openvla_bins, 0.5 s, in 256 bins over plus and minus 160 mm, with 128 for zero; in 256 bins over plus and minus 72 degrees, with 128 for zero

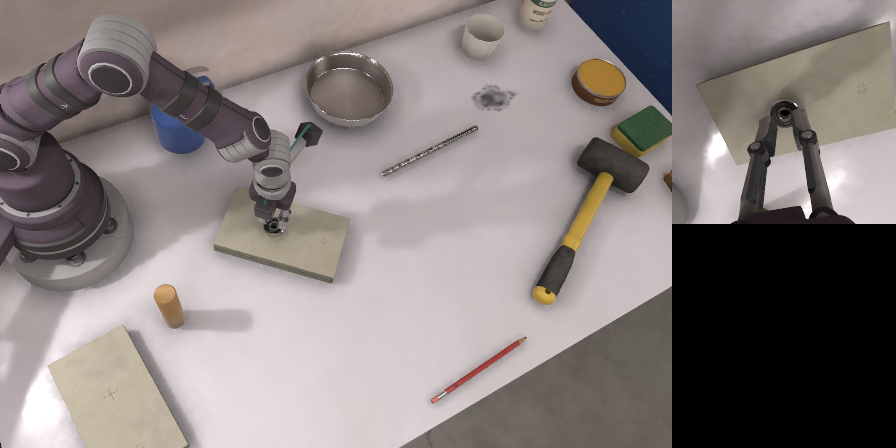R -88 -9 822, -8 37 93, 95 30 -3, 15. Camera 790, 11 -46 -88

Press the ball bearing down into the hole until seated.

128 129 132 122 126 128 42
